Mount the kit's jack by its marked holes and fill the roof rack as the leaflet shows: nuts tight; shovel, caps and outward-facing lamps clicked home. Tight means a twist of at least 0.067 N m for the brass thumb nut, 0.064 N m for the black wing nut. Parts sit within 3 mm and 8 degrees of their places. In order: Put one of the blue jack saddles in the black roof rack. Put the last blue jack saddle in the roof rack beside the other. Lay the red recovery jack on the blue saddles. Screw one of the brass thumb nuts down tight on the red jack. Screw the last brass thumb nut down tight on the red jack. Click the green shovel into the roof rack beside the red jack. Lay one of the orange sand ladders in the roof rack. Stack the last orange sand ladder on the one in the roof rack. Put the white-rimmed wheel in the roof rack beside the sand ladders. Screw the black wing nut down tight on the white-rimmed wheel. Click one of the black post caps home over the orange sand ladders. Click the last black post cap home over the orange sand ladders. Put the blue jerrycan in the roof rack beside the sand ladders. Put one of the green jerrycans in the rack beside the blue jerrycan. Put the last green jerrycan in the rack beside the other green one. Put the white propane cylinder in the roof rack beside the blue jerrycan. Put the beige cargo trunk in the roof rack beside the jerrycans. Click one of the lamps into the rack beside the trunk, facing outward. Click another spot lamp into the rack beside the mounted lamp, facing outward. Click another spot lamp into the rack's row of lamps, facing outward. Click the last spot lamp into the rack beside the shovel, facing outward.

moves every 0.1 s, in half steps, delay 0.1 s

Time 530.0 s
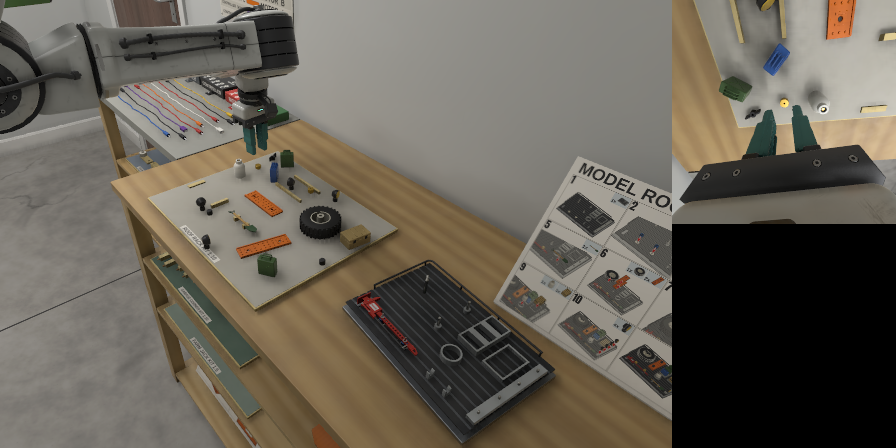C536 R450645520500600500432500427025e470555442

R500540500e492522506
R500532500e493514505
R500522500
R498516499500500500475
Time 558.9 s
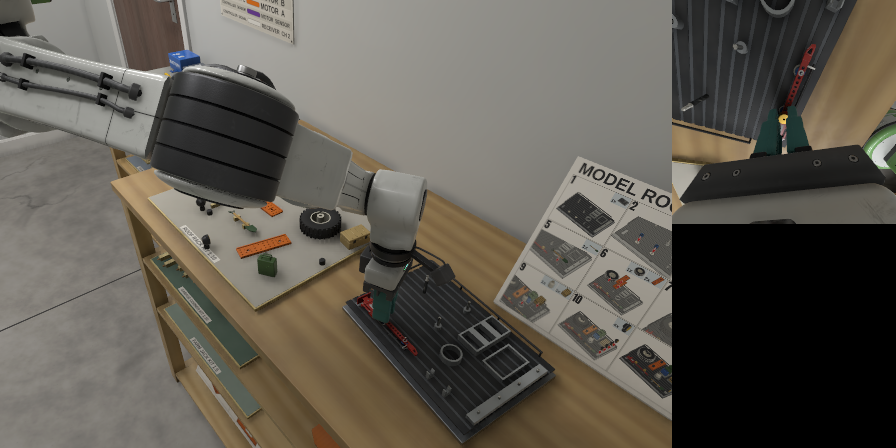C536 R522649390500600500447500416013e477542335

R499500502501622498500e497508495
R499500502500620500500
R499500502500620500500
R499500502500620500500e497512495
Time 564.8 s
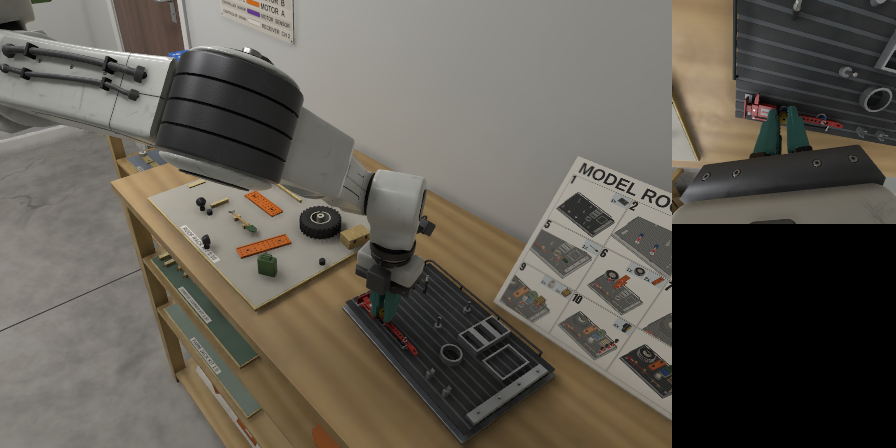C536 R522649390500600500584500446014e478538337

hold
R497500500500538500500
R497500500500576500500
R497500500500602500500e498506496
R497500500500612500500
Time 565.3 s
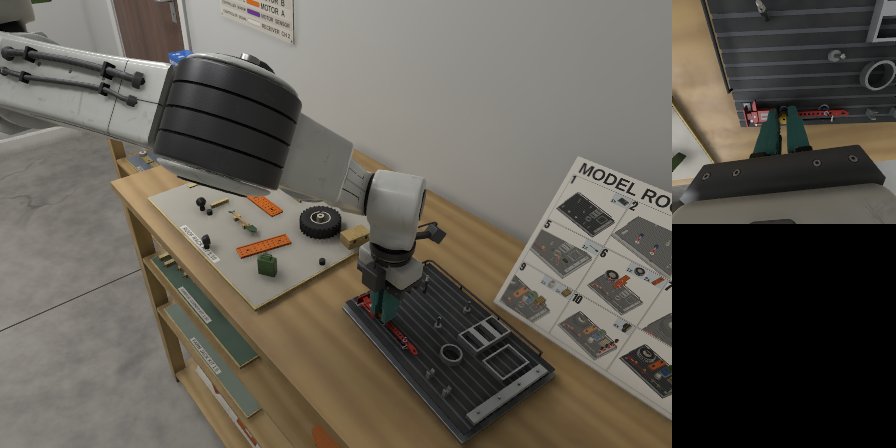C536 R522649390500600500560500420014e478539337

R497500500500616500500e500502500
R497500500502616501500
R497500500502618501500
R499500502500618500500e498508496
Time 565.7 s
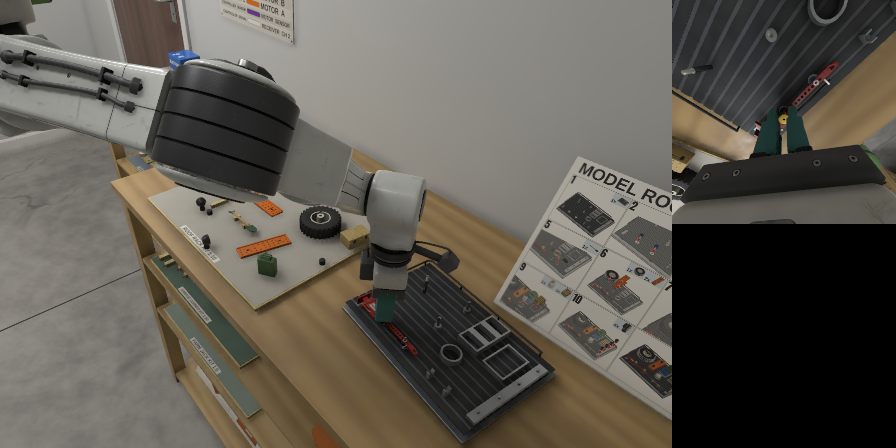C536 R522649390500600500482500402014e478540336

R499500502500618500500
R499500502500618500500e497506495
R499500502502618501500
R499500502502616501500e497508495
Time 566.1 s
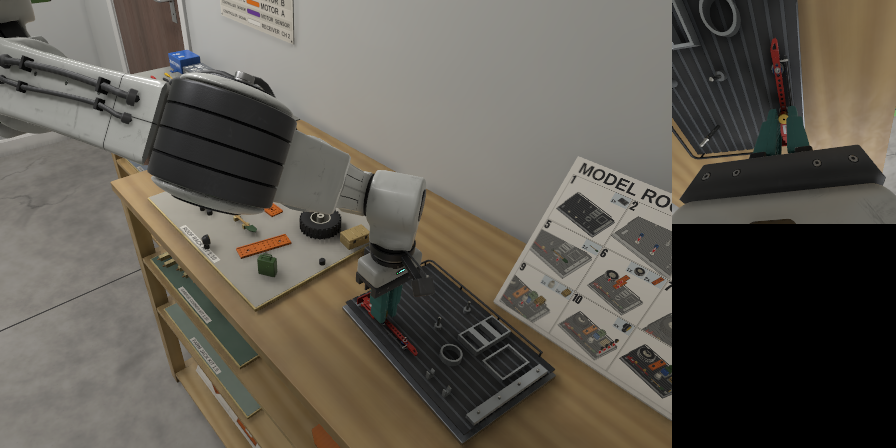C536 R522650390500600500414500449014e477542335

R499500502500616500500
R499500502500616500500
R499500502500616500500e497512495
R499500502500616500500
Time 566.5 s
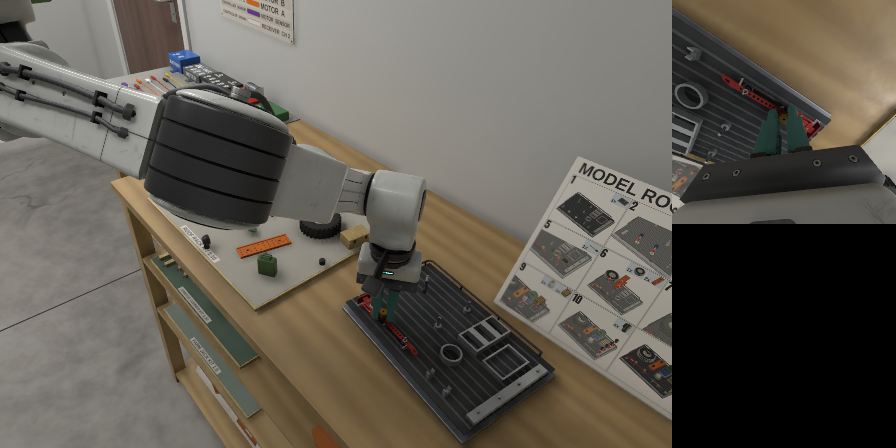C536 R522650390500600500405500531014e476545333

R499500502500616500500e497510495
R499500502501616498500
R499500502501616498500e497516492
R499500502500612500500
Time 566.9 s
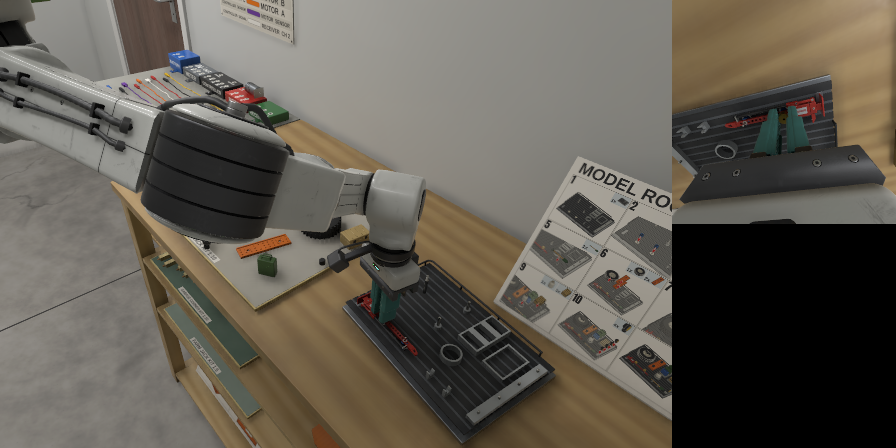C536 R522650390501600500459501591013e476547332

R499500502502592501500
R499500502500568500500e498506499
R499500502500536500500
R499500502500512500500
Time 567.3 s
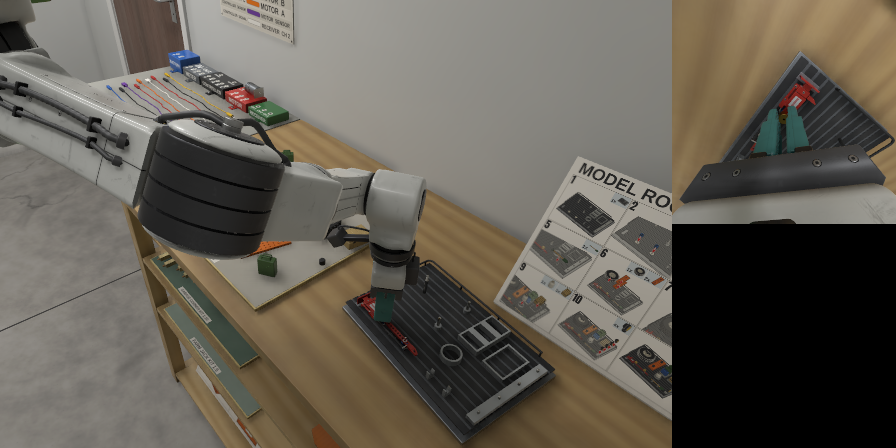C536 R522650390500600499518501598013e475550331

hold
hold
hold
R499500502500526500500
R499500502500550500500
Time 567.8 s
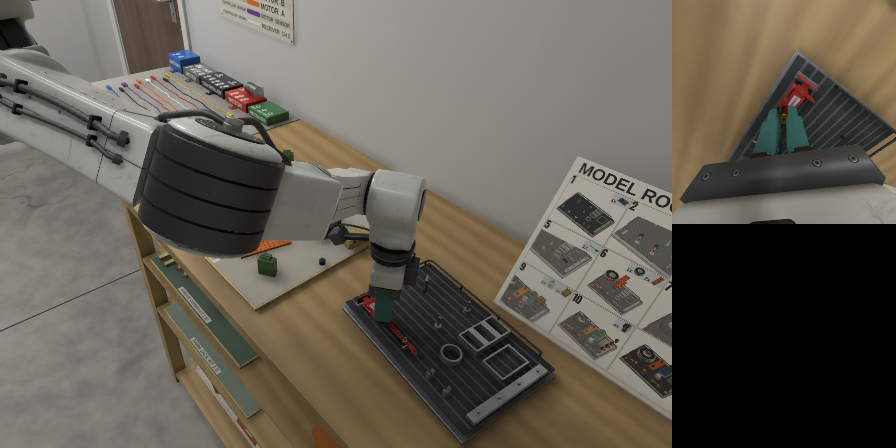C536 R522650390500600499521501598013e475550331

R499500502501554498500
R500500500501542498500e498506499
R499500502502524501500
R499500502502510501500
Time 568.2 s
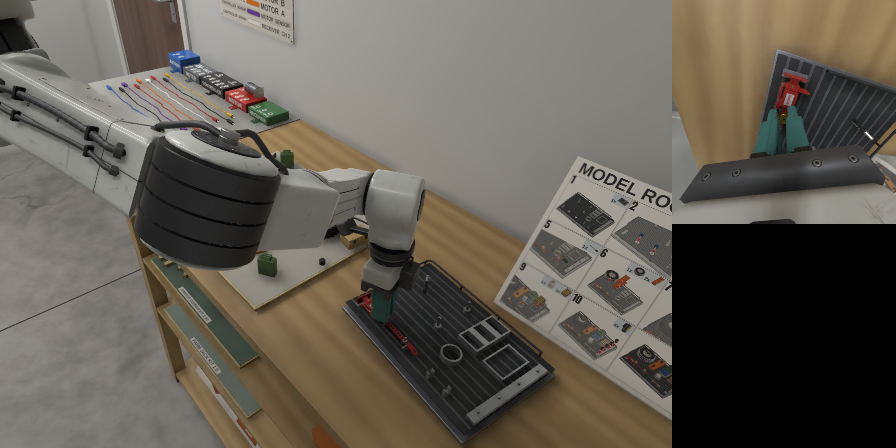C536 R522650390501600499552500585013e474552330

hold
hold
R500500500500514500500
R500500500500530500500
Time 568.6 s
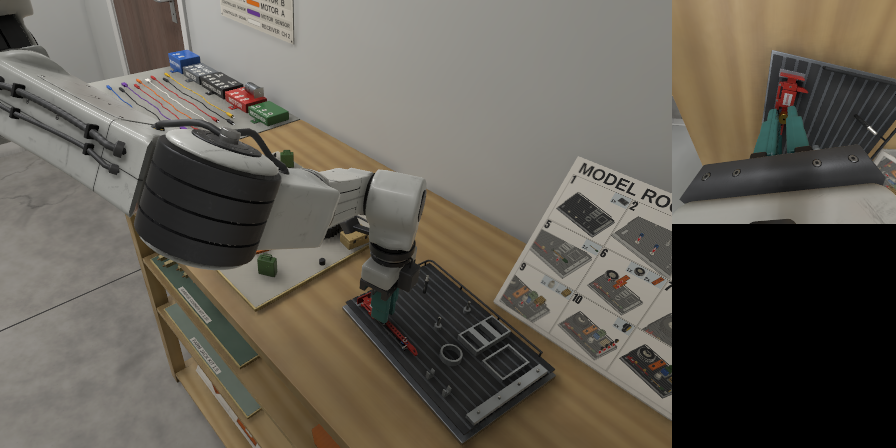C536 R522650390500600500556500583013e474552330

R500500500500532500500
R499500502500526500500
R499500502500516500500
hold
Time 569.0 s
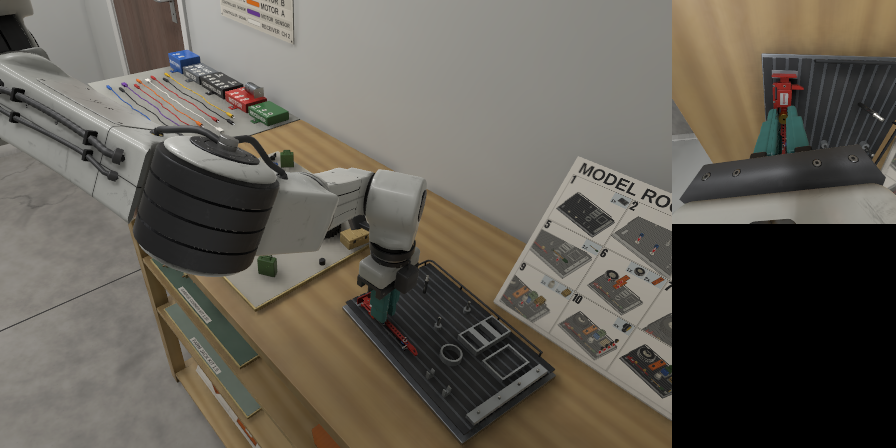C536 R522650390500600500571500570013e474553330

hold
R500500500500510500500e503498503
R500500500500518500500e503500503
R500500500500520500500
